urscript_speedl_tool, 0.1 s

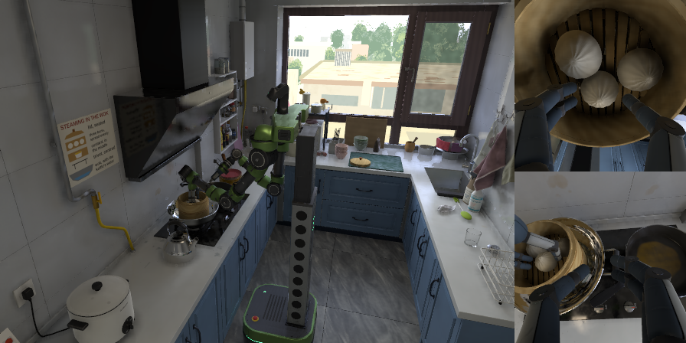R -303 941 2149, -65 74 17, 25 -1 97, 30, tips 0 -24 146, 12 23 146, -12 23 146. L -401 1032 2012, 10 100 -2, 17 0 99, 65, tips 0 41 145, 12 -41 146, -12 -41 147. Base. Camera 1437, 0 38 92, 100 0 0

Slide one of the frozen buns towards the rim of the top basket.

speedl(in_tool([0.000, 0.000, 0.000, 0.00, 0.00, 0.00]), a=5) # right
rq_move(195) # right
set_thumb([0.000, 0.000, 0.000]) # right
set_index([0.000, 0.000, 0.000]) # right
set_middle([0.000, 0.000, 0.000]) # right
speedl(in_tool([0.002, 0.009, 0.013, 0.00, 0.00, 0.00]), a=5) # left
rq_move(123) # left
set_thumb([0.000, 0.000, 0.000]) # left
set_index([0.000, 0.000, 0.000]) # left
set_middle([0.000, 0.000, 0.000]) # left
set_base([0.000, 0.000, 0.00])
